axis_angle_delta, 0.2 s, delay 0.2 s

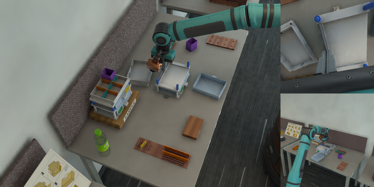R 809 485 740, 0 0 -100, -94 -35 0, 1. Camera 93 1246 1860, 48 -39 -78, -70 -71 -8

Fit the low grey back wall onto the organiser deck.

position: 0.0 0.1 -0.3; rotation: -0.44 -0.89 -0.14 0.3; gripper: 1.7
